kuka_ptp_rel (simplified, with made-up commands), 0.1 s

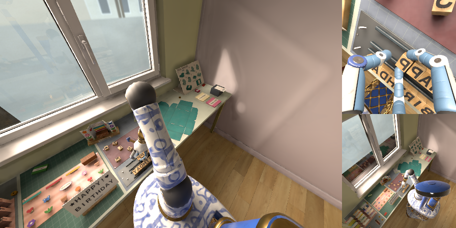R joints 15 35 -4 128 50 37 27, 397 -2 797, 1 44 -90, -2 -90 -44, 32, tips 0 -24 146, 21 12 146, -21 12 147. Torso joints 508. Base. Head -46 44. Camera -3 92 1536, 50 -52 -69, -72 -69 0

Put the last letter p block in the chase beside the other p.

PTP_REL {A1 0.00, A2 0.06, A3 0.00, A4 -0.04, A5 0.02, A6 0.00, A7 -0.02}
GRIP(37.4)
SET_thumb({thumb_x 0.0, thumb_y -1.3, thumb_z 0.0})
SET_index({index_x 2.1, index_y 1.1, index_z 0.5})
SET_middle({middle_x -1.5, middle_y 1.0, middle_z 0.0})
